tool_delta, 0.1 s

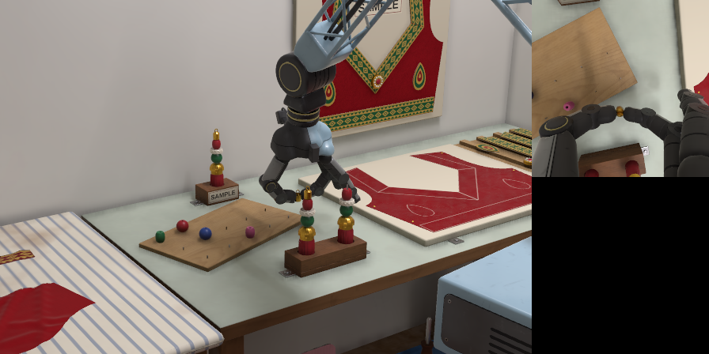R 66 625 1622, -3 98 22, 93 -6 36, 9, tips 0 -18 158, 30 102 173, 0 14 160, -30 107 170. Camera 696, 0 34 94, 100 0 0

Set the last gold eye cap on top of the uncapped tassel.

R466512455500499500491t500504498i500498501m500494497r500494503
